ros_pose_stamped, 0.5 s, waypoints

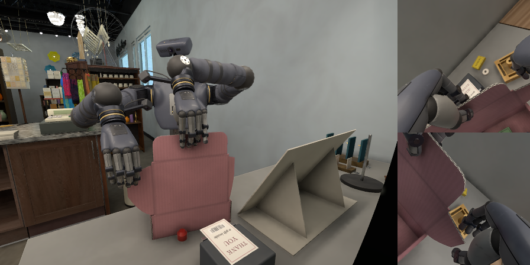R 686 -171 1054, 0 0 -100, 90 43 0, 34, tips 15 22 124, 21 71 125, 4 71 126, -13 72 122, -28 73 109. L 666 -33 1131, -1 0 -100, -99 -15 1, 1, tips 14 -35 125, 21 -50 126, 4 -51 126, -12 -52 122, -28 -90 109. Base. Camera 1146 -72 1262, -96 15 -21, 16 99 0
right_pose: {position: {x: 0.6864, y: -0.1714, z: 1.0540}, orientation: {x: 0.533, y: 0.846, z: 0.000, w: 0.000}}
right_gripper: {position: 0.0337}
right_thumb: {thumb_x: 0.0147, thumb_y: 0.0224, thumb_z: 0.1240}
right_index: {index_x: 0.0209, index_y: 0.0708, index_z: 0.1253}
right_middle: {middle_x: 0.0041, middle_y: 0.0713, middle_z: 0.1256}
right_ring: {ring_x: -0.0128, ring_y: 0.0716, ring_z: 0.1217}
right_little: {little_x: -0.0279, little_y: 0.0734, little_z: 0.1089}
left_pose: {position: {x: 0.6665, y: -0.0331, z: 1.1305}, orientation: {x: 0.757, y: -0.653, z: -0.002, w: 0.001}}
left_gripper: {position: 0.0008}
left_thumb: {thumb_x: 0.0145, thumb_y: -0.0349, thumb_z: 0.1252}
left_index: {index_x: 0.0211, index_y: -0.0502, index_z: 0.1256}
left_middle: {middle_x: 0.0039, middle_y: -0.0512, middle_z: 0.1258}
left_ring: {ring_x: -0.0125, ring_y: -0.0521, ring_z: 0.1218}
left_little: {little_x: -0.0279, little_y: -0.0903, little_z: 0.1089}
base: {forward: 0.0000, left: 0.0000, turn_left: 0.000}

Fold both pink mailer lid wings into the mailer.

right_pose: {position: {x: 0.6858, y: -0.1709, z: 1.0509}, orientation: {x: 0.534, y: 0.846, z: 0.000, w: 0.001}}
right_gripper: {position: 0.0335}
right_thumb: {thumb_x: 0.0147, thumb_y: 0.0225, thumb_z: 0.1240}
right_index: {index_x: 0.0209, index_y: 0.0711, index_z: 0.1253}
right_middle: {middle_x: 0.0042, middle_y: 0.0714, middle_z: 0.1256}
right_ring: {ring_x: -0.0128, ring_y: 0.0717, ring_z: 0.1216}
right_little: {little_x: -0.0280, little_y: 0.0733, little_z: 0.1089}
left_pose: {position: {x: 0.6675, y: -0.0363, z: 1.1272}, orientation: {x: 0.756, y: -0.654, z: 0.000, w: 0.001}}
left_gripper: {position: 0.0000}
left_thumb: {thumb_x: 0.0176, thumb_y: -0.0568, thumb_z: 0.1158}
left_index: {index_x: 0.0194, index_y: -0.0364, index_z: 0.1201}
left_middle: {middle_x: 0.0049, middle_y: -0.0462, middle_z: 0.1227}
left_ring: {ring_x: -0.0119, ring_y: -0.0450, ring_z: 0.1206}
left_little: {little_x: -0.0279, little_y: -0.0882, little_z: 0.1090}
base: {forward: 0.0001, left: 0.0000, turn_left: 0.001}
